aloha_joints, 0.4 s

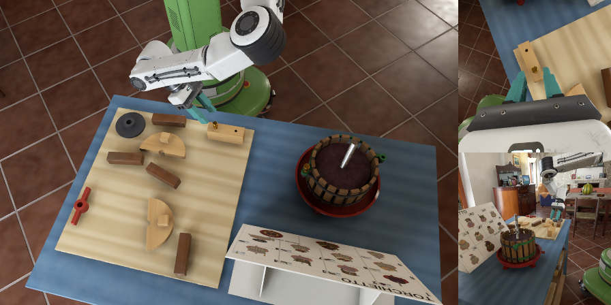R joints 41 83 119 100 -69 -100 11, 462 -349 120, 57 23 -79, 37 -93 0, 36. Torso joints 486. Base. Camera 999 -658 1014, -39 27 -88, 65 76 -5
[0.710, 1.446, 2.081, 1.751, -1.201, -1.749, 0.193, 0.38, 0.486, 0.000, 0.000, 0.000]

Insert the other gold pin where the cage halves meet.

[0.678, 1.419, 2.115, 1.728, -1.159, -1.716, 0.210, 0.38, 0.486, 0.000, 0.000, 0.000]
